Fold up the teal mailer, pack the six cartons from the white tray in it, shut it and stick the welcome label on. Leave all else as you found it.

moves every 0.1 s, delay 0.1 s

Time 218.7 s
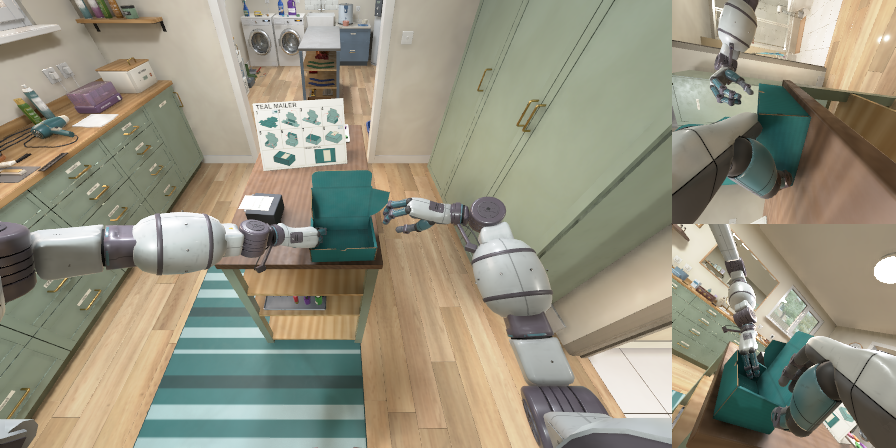C547 R546638382442577526427436526036t521530653i529586655m506586654e602641259 L478665391514566574401511510004t521450652i529426654m506426654e360575302 E500547

R514500509485505513500
R513501509485505512500
R513501510486506512500
R510501514486507511500t500499500i500501500m500501500
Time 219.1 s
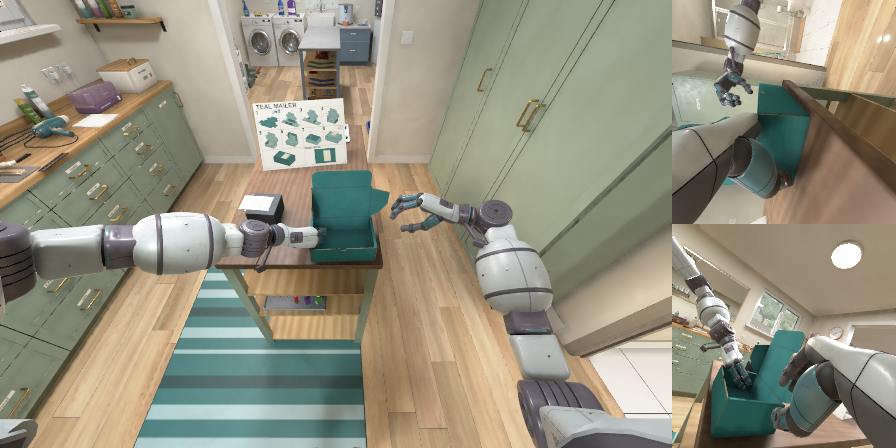C547 R552637385429569515442432544036t521530653i529586655m506586654e601641260 L478665391514566574401511510004t521450652i529426654m506426654e360575302 E500547

R506502519485508510500
R503502517487506507500
R501503509
hold
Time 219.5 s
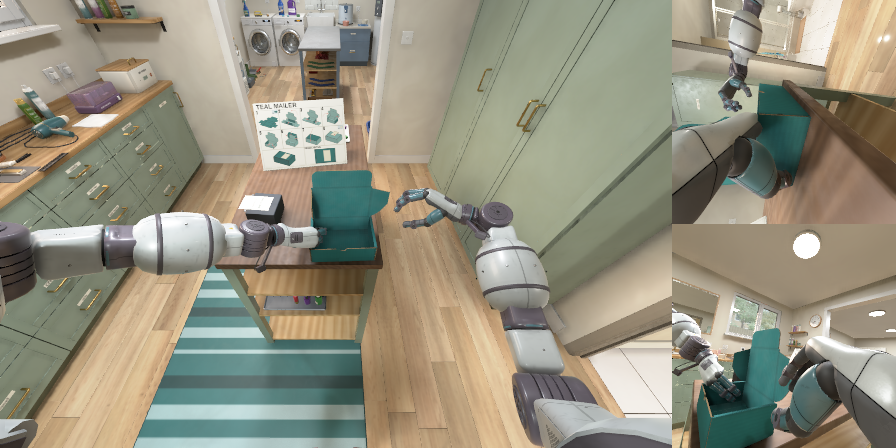C547 R554637390422562510455434561038t521529653i529587655m506587654e600641263 L478665391514566574401511510004t521450652i529426654m506426654e360575302 E500547

R499502501500501500500
hold
hold
hold
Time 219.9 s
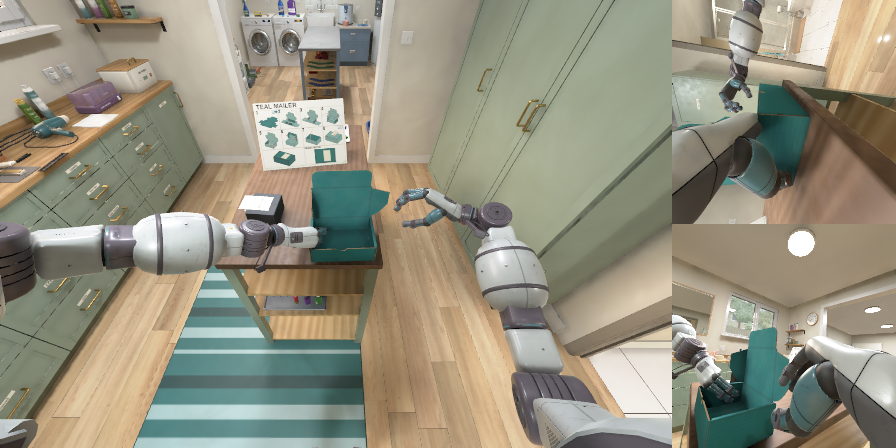C547 R554637391422562510456435562038t521529653i529587655m506587654e600641263 L478665391514566574401511510004t521450652i529426654m506426654e360575302 E500547

R501502511493504503500
R502503521487508506500
R502503526484509508500
R501503525484509508500i500501500m500501500
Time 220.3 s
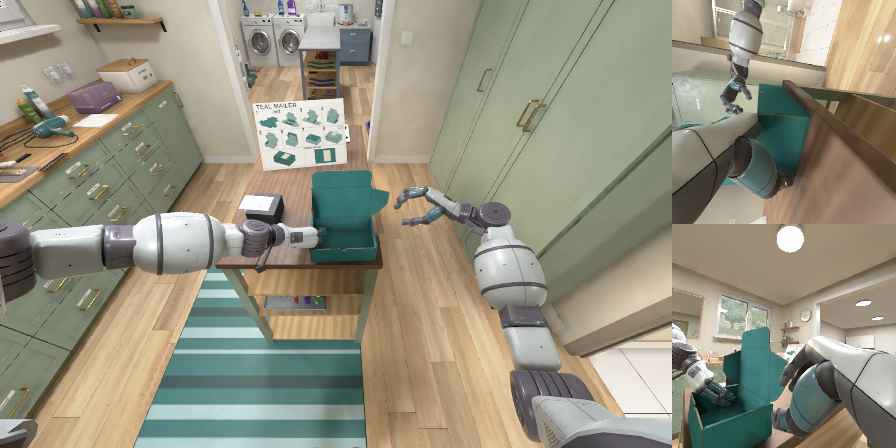C547 R554637396419558508465440572038t521529653i529587655m506587654e599640266 L478665391514566574401511510004t521450652i529426654m506426654e360575302 E500547

R501503524484510507500
R502503524484510507500
R502503525484510507500
R500503525484510508500
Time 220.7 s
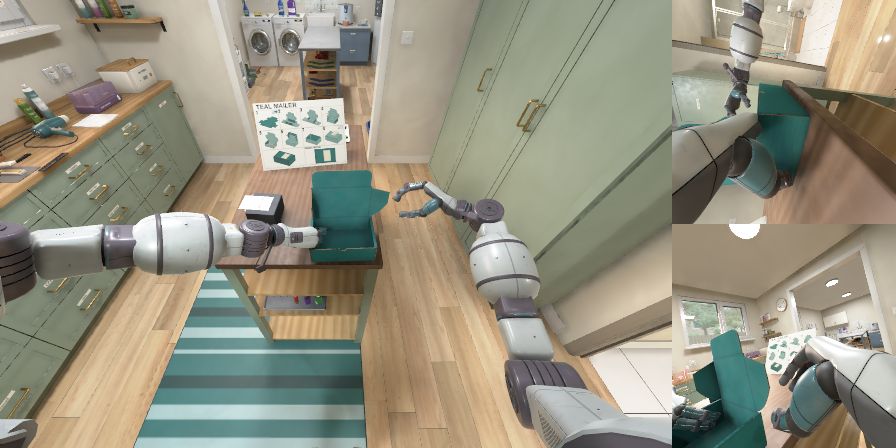C547 R555637405413550506481456588039t521529653i529588655m506588654e598639270 L478665391514566574401511510004t521450652i529426654m506426654e360575302 E500547

R489502528484510508500
R478501528485509508500
R470500521488507506500
R470500510492505504500
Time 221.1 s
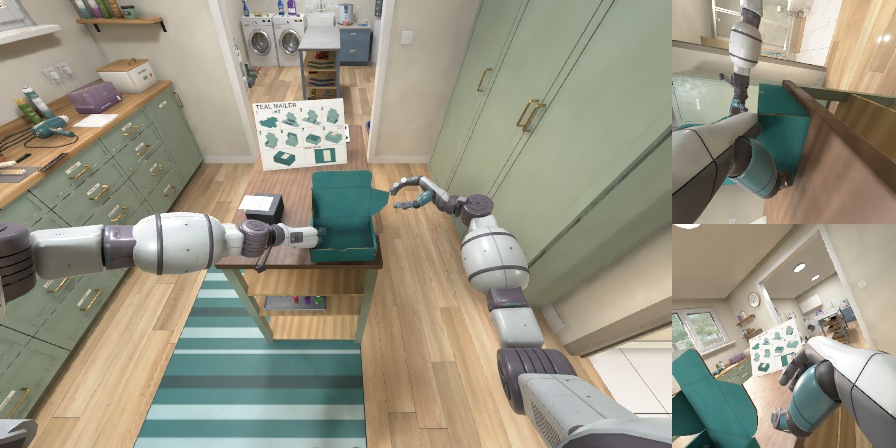C547 R551637414409541507495473596039t521529653i529588655m506588654e595638275 L477665391514566574401511510004t521450652i529426654m506426654e359575302 E500547

R477500497496503502500
R485502486498501501500
R492503478
R495504475t501499500
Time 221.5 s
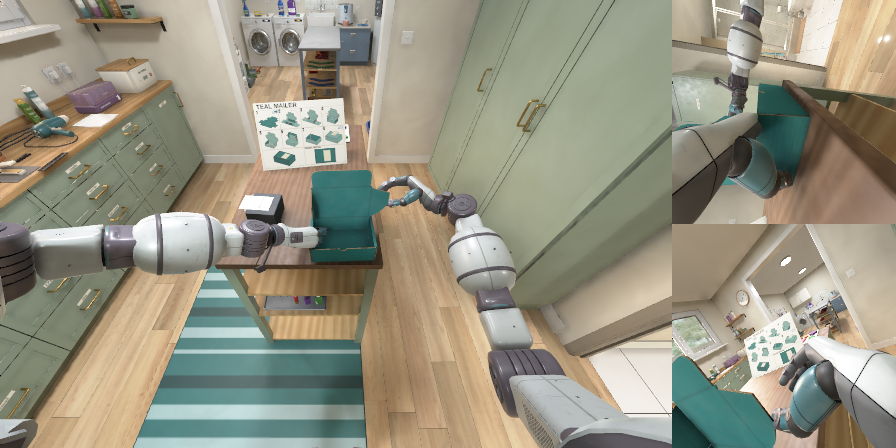C547 R542637414408538508500481598039t521529653i529588655m506588654e593640273 L478665391515566574401511510004t521450652i529426654m506426654e360575302 E500547

R493506475
R489506476499500501500i500499500
R483506480498501501500t501498501m500499500
R478505485497501501500t501498501i500498500m500498500
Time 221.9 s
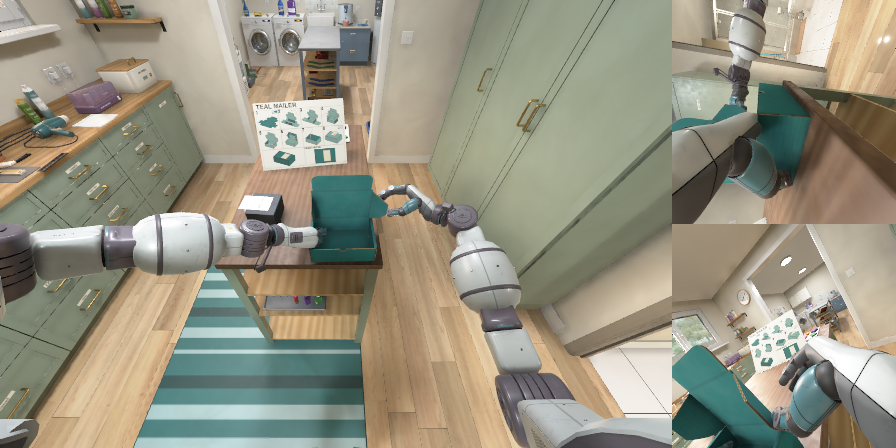C547 R538638403408538508501481598037t521531652i529588655m506588654e594644262 L478665391515566574401511511004t521450652i529426654m506426654e359575302 E500547

R474503492496501501500t500498501i500498500m500499500
R473502497495501500500t501503500i500495499m500498500
R477501502t501510498i500491498m500496499
R483502504t502512498i500491498m500495499
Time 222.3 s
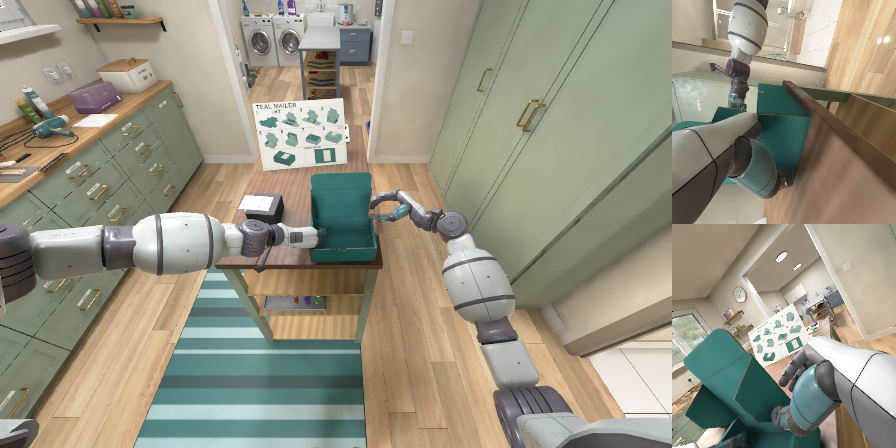C547 R528639399408538508503487599032t521533653i529584654m506586654e591646258 L478665391515566574401511511004t521450652i529426654m506426654e360575302 E500547

R486503505499500500500t502515496i500489497m500495498
R488503505t502515495i500489497m500495498
R491503504t501515495i500488497
R494504503t501513496i500488497m500495499
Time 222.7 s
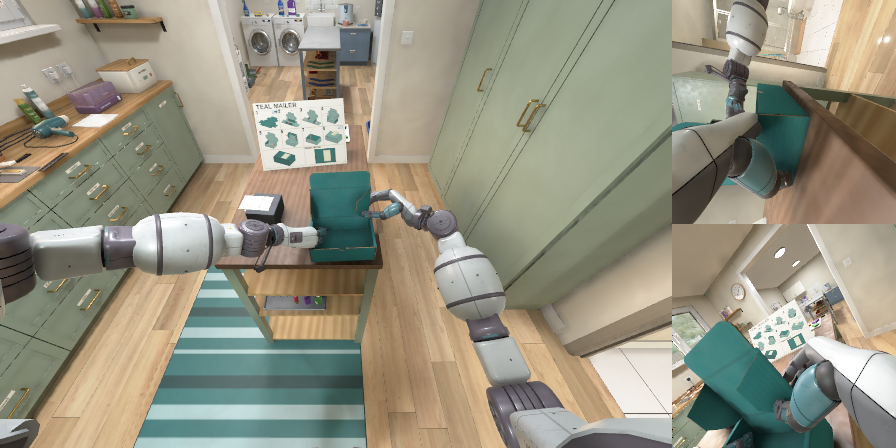C547 R523639400408538507503487599015t522544650i529578653m506581652e589647260 L477665391515565574401511511004t521450652i529426654m506426654e359575301 E500547

R496503502i500489497m500496500
R496503502t501509498i500490497m500495500
R496503502i500490498m500496500
R495503502500500500500t501509497i500490497m500496499
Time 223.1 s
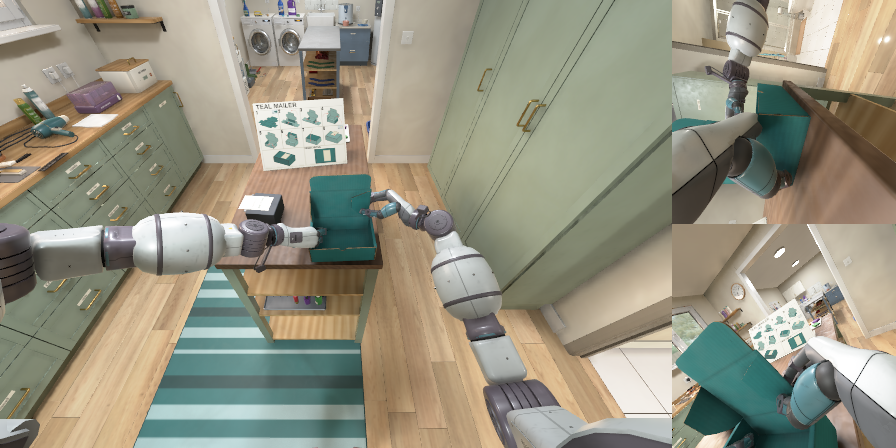C547 R522640401408537508503487599002t522551649i530572652m506575652e588647261 L477665391515565574401511511004t521450652i529426654m506426654e359575301 E500547

R494504502t501510497i500488497m500496499
Rt501511496m500496499
R494505501m500496499
Rt500512496i499488496m500495499
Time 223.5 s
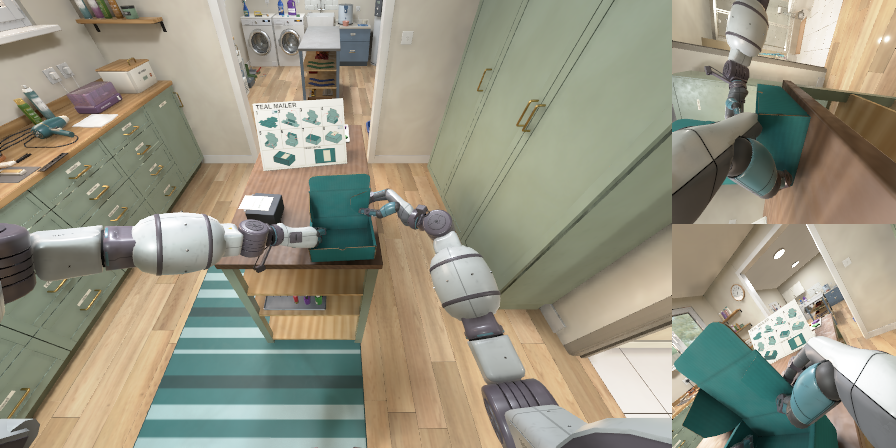C547 R522640401408537508504487599001t523551649i530571653m506574652e588647261 L477665391515566574401511510004t521450652i529426654m506426654e359575302 E500547

hold
Rm500495498
Rt500510497i500489497
R495504500t500506499i500492498m500496499
R495504500501498499500t500504499i500494498m500498499
R496504500t500502499i500498499m500499499
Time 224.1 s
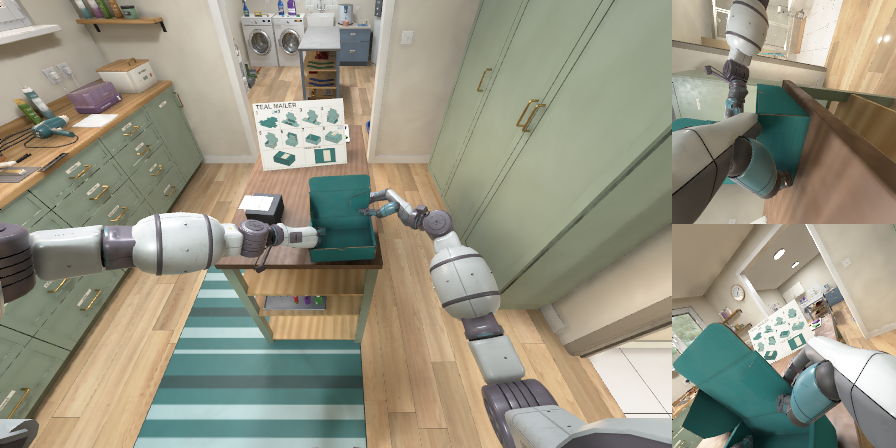C547 R522640401408537508503486599002t522550650i530571653m506573653e588647261 L477665391515566574401511510004t521450652i529426654m506426654e359575302 E500547

R497504501501498500500t500501499i500499499m500499499
Ri500499500m500499500
R498503501501498500500t500500499i500499500m500500501
R499502500i499500500m500501500
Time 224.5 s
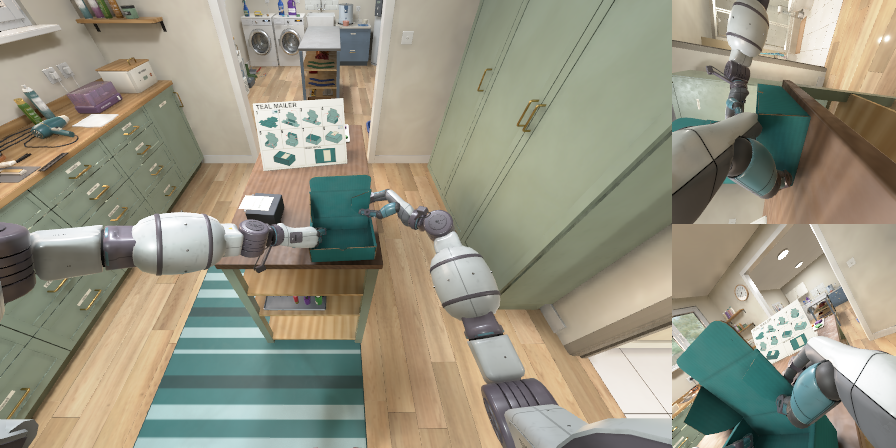C547 R522640401407537507501485599004t522550650i530574654m506574653e588647261 L477665391515566574401511510003t521450652i529426654m506426654e359575302 E500547

R500500501502498499500t500499500
R500496502504497500500t500496500i500503499m500505499
R499493503507495500500t500494502m500503500
R498491503508494500500t501489502i500505499m500506501
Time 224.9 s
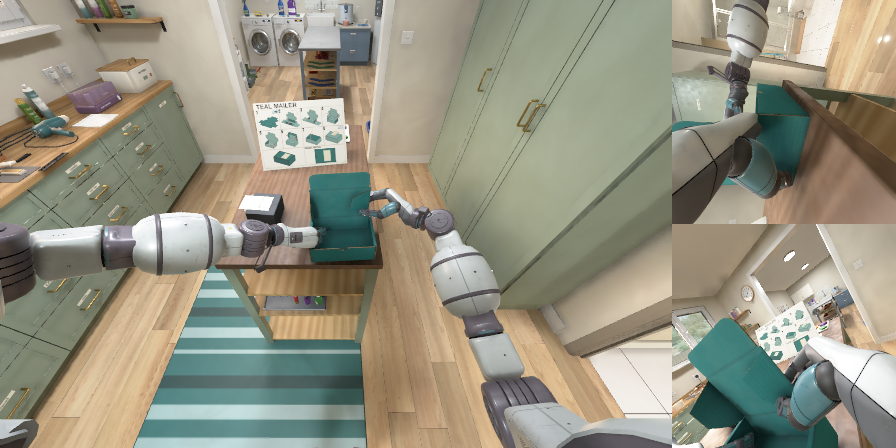C547 R521638401407537505497479598013t521545650i529578653m506578653e587647262 L477665391515565574401511510003t521450652i529426654m506426654e359575301 E500547

R498489503509494500500t501490503i500504500m500503501
R499490503509494500500t501486502i500509500m500506501
R498490503509494500500t501489502i501507501m500503501
R497488503510494500500t501487501i500507501m500506501
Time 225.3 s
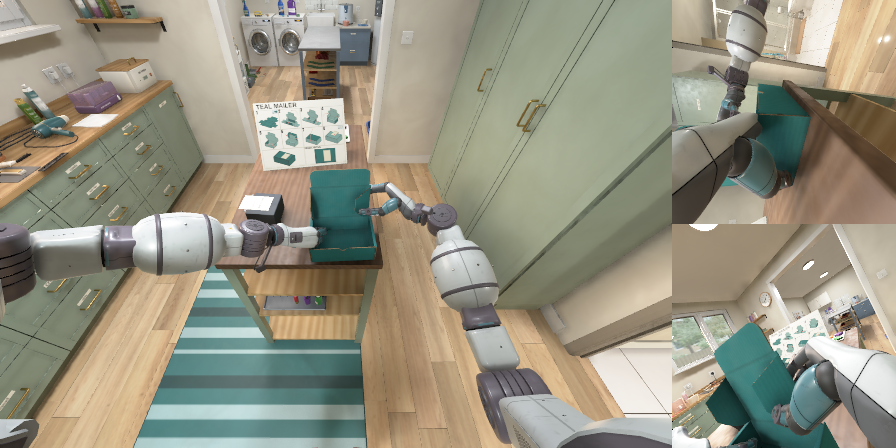C547 R521633401407537502488466593035t522529653i530586653m506584654e585646267 L477665391515566574401511510004t521450652i529426654m506426654e360575302 E500547

R496487502512493500500i500501501m500503500
R495486501515492500500t500492500i500503501m500506500
R495484501517491501500t500496499i500501500m500503500
R495484501517491501500t500496499i500505500m500506500
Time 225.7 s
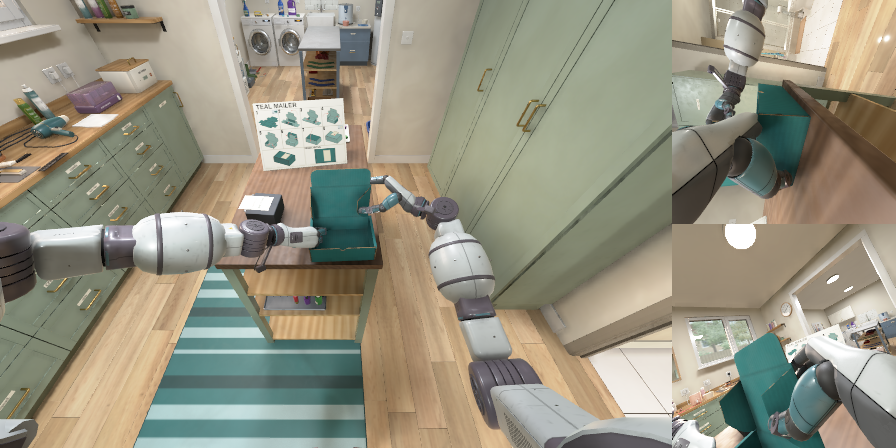C547 R519627401407538500478447582050t522519654i530590655m506589654e582645272 L477665391515566574401511510004t521450652i529426654m506426654e360575302 E500547

R495485501515491501500t500494499i500508500m500507500
R497490502510494500500i500509500m500507500
Ri500507500
Rt501500500i500501500
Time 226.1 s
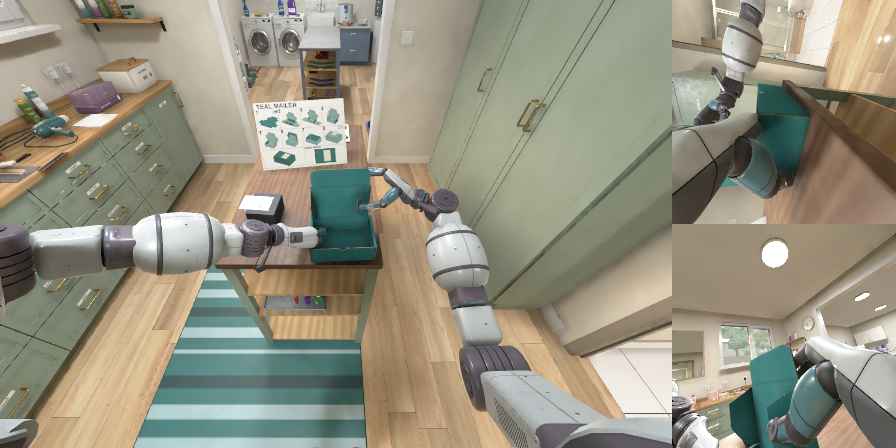C547 R518622401407538498472435571065t521513653i530599655m506597654e579643277 L477665391515566574401511510004t521450652i529426654m506426654e360575302 E500547

Rt500502500
R500501501501500500500t500501500
R499499500507497501500t500505501m500499500
R498497498514494501500t500509501i500497500m500498500
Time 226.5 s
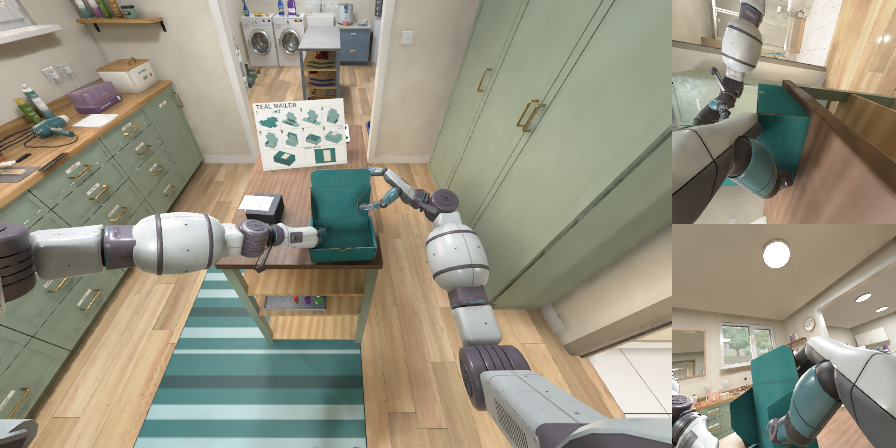C547 R518622401407538498471433568064t522513653i530598655m506597654e578643277 L477665391515566574401511510004t521450652i529426654m506426654e360575302 E500547

R498496498517492500500t500510500i500496500
R499496498518492500500t500509499i500495499m500497499
R499495497518492501500t499508499i500493499m500496499
R498495497518492501500t499507499i500493499m500495499
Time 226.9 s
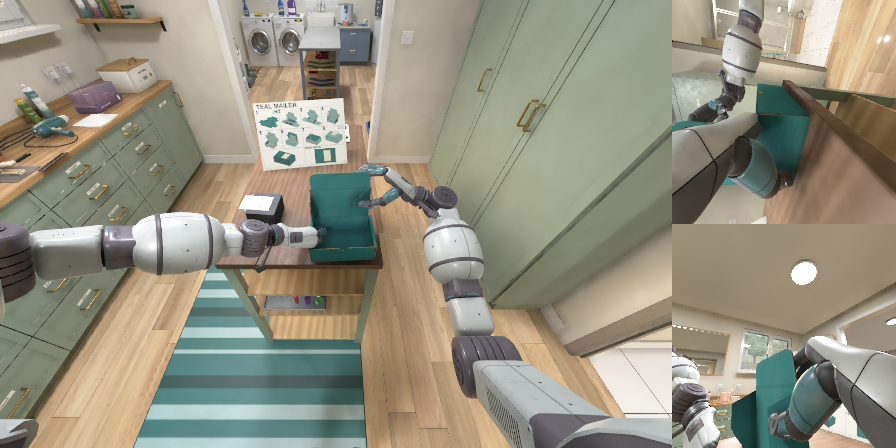C547 R517620399407538498465418545051t523522653i529593654m506594654e575641282 L477665391515565574401511510003t521450652i529426654m506426654e360575301 E500547

R498495497518491500500t499508499i500494500m500496500e501490517
R499494497519491500500t499509499i501494500m500496500e511486517
R500496497518492500500t499506499i501497500e510486516
R500495497518492501500m500498500e502487517
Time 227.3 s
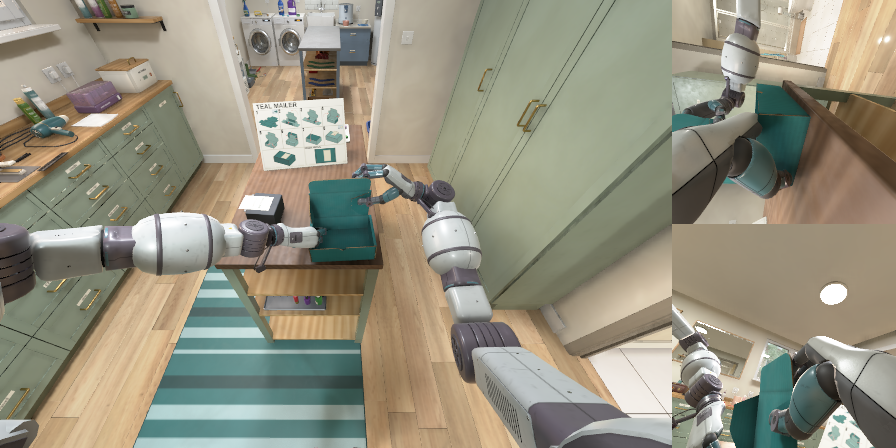C547 R516617397408539498462409518043t525525653i529588654m506588653e577636288 L478665391515565574401511511003t521450652i529426654m506426654e360575301 E500547

R500494497519491501500t497504500i501500500m500500501e497488518
R499495497519491500500t494502500i501502500m500502501
R501498498519491500500
R502501498519491500500i501498500m500499500
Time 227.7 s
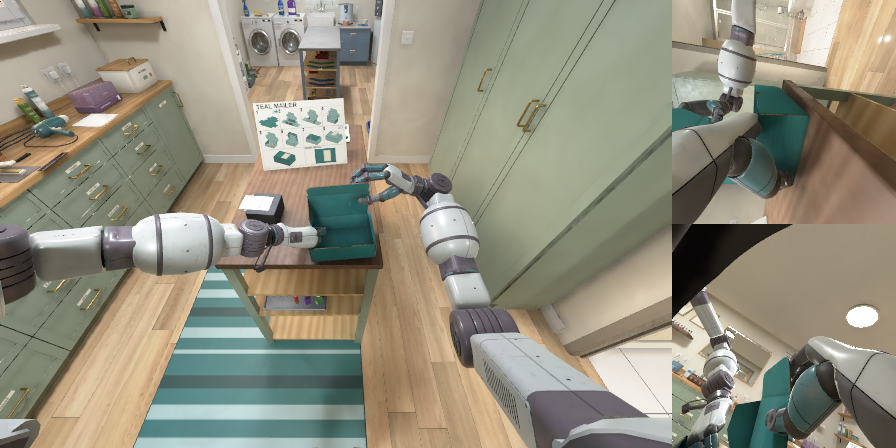C547 R516616395408539498461408493047t529523654i529591655m506589654e576633293 L477665391515565574401511510003t521450652i529426654m506427654e360575301 E500547

R503503498520491500500t492502500i501500500m501500500
R503503498520490500500t492510498i501495499m500497499
R504504497520490500500t492519497i501489498m500495499e509482518
R504504498519491500500t493527493i501482496m500492497e513482516
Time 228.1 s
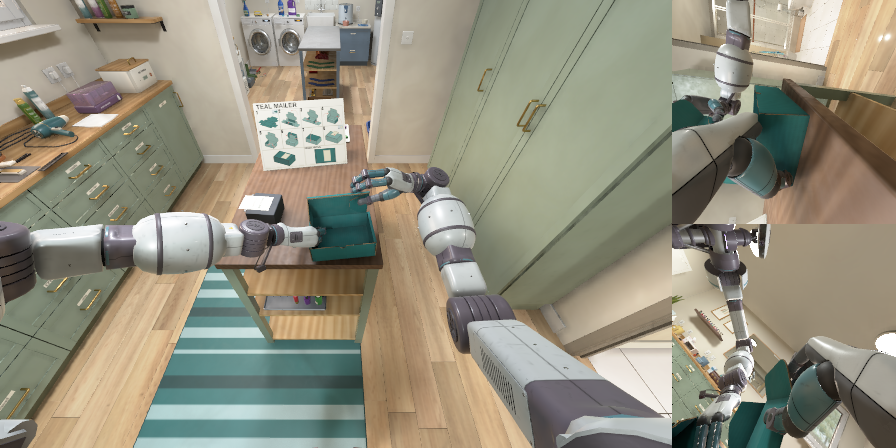C547 R517617393407538498466414462040t530528653i528591654m506587654e576628300 L477665392514566574401511509003t521451653i529426654m506427654e360575302 E500547

R504503500513493499500m500494498e509487512
Rt495516496i501484497m500494499e503493508
R499503502t495505499i501490498
R498502502t496499501i501494499
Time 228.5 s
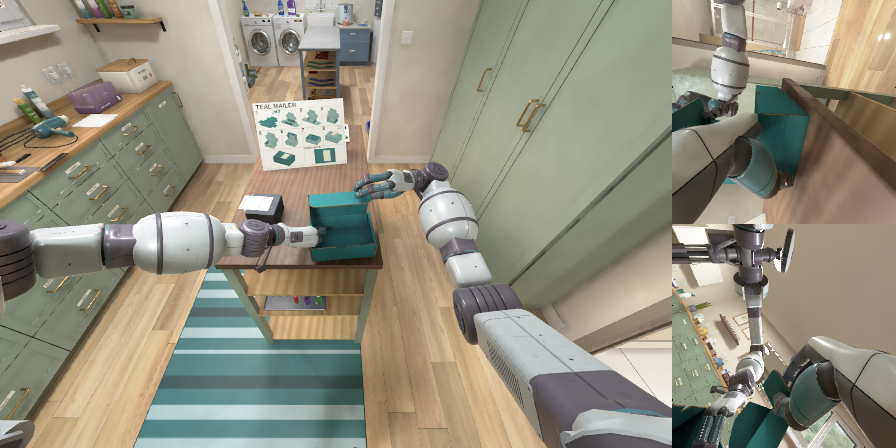C547 R518617392408538497468419451009t527550648i529579653m506580652e578625303 L477665391513566574401510508003t521451653i529427654m506427654e360574302 E500547

Rt495495502i501496500m500498501
Rt495493503i501498501m500500502
Rt495492503i501500501
R500505503497500500500t496492503i500501501m500501501 L502510499
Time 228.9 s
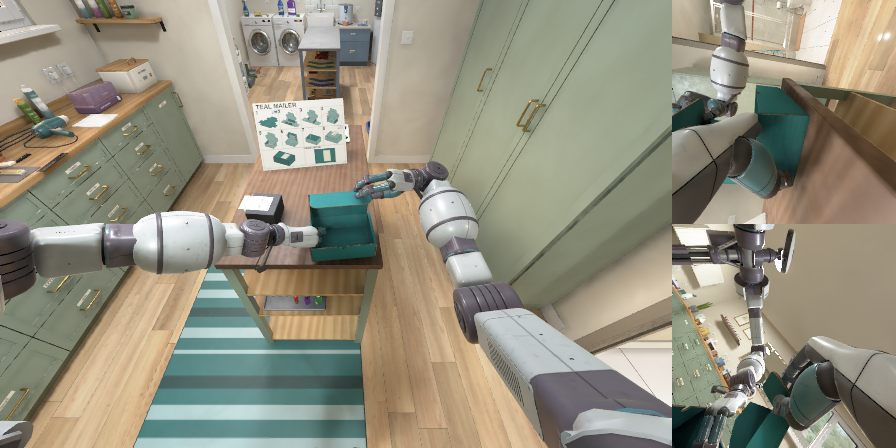C547 R518617392408539497468419451013t525545651i529578654m506578654e578625303 L477665391512566574401510508003t521451653i529427654m506427654e360574303 E500547

R501507504495500500500t497494501 L502511499
R502508505494500500500t498500500i500497499m500499499 L501512500
R501508507495500500500 L501513500
R500507510t498502499i500495498
